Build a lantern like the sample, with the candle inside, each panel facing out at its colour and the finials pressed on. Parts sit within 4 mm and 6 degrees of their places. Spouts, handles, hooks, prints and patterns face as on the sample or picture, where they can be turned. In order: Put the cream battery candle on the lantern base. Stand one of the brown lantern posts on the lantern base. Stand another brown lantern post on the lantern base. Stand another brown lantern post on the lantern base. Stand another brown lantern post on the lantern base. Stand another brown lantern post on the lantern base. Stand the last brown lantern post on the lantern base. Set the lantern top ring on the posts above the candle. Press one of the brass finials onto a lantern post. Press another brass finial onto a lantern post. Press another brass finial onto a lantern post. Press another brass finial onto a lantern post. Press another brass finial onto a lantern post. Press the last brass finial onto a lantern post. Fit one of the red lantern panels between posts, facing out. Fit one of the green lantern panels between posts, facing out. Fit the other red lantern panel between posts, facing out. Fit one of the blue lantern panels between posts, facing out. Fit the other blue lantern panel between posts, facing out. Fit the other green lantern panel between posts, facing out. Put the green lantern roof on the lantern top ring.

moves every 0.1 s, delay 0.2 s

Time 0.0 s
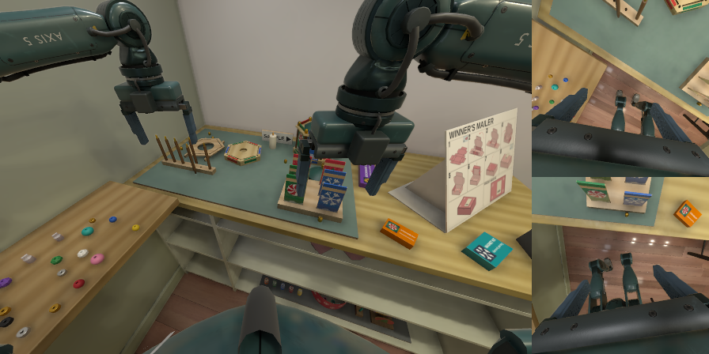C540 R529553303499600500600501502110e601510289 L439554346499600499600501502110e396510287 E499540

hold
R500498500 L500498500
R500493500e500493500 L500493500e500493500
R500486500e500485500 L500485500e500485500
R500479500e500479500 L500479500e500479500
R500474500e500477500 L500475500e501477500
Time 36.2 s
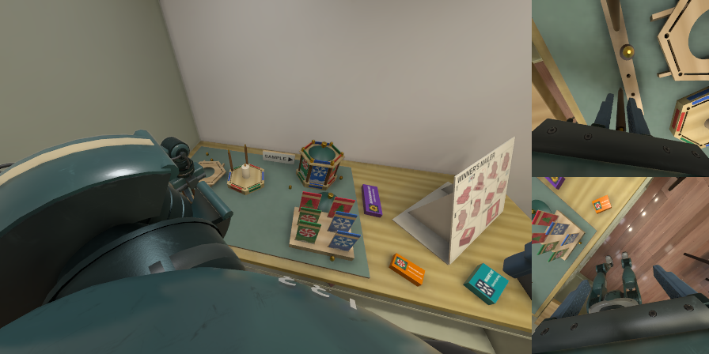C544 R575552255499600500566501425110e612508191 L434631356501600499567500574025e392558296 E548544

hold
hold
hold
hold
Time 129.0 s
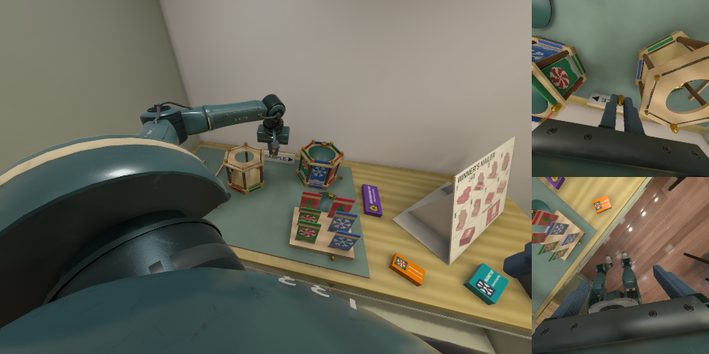C544 R575552255499600500566501425110e612509191 L505607398504597525401500514013e439552347 E548544

L479503515500493500500
L491512506
L499512501
hold
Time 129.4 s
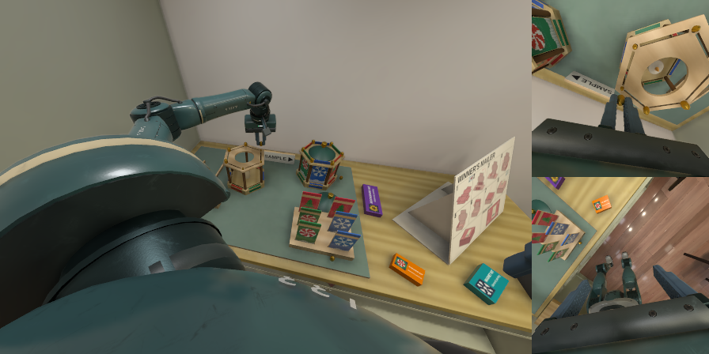C544 R575552255499600500566501425110e612509191 L494604406500597525400500497013e435550346 E548544

hold
hold
L501502500501500500500
L501504499
L501506499
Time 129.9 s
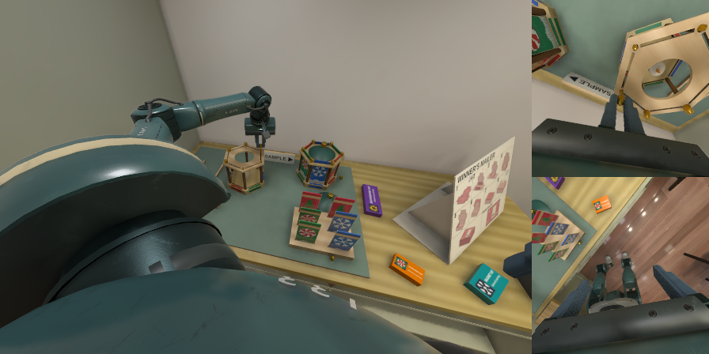C544 R575552255499600500566501425110e612509191 L494606407500597525400500497013e435551346 E548544

L500507500
L500505500
hold
hold
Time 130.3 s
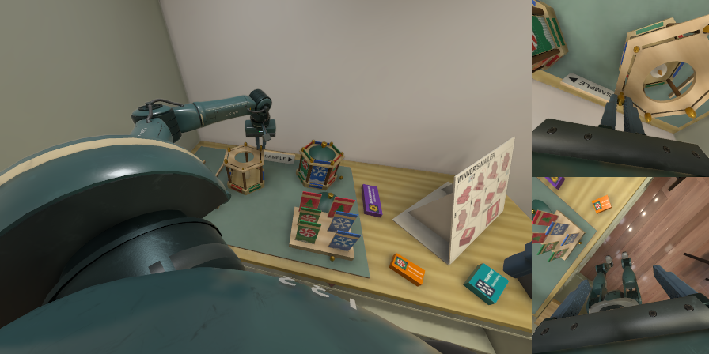C544 R575552255499600500566501425110e612509191 L494608406500597526400500497013e435551346 E548544

L500504500
L500509500499500501500
L499511500
L498513499498500501500
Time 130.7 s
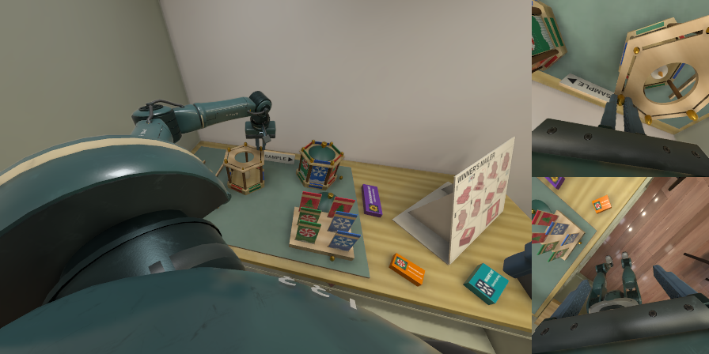C544 R575552255499600500566501425110e612509191 L494610406499597526400500497013e435551346 E548544

L498514499
hold
hold
hold
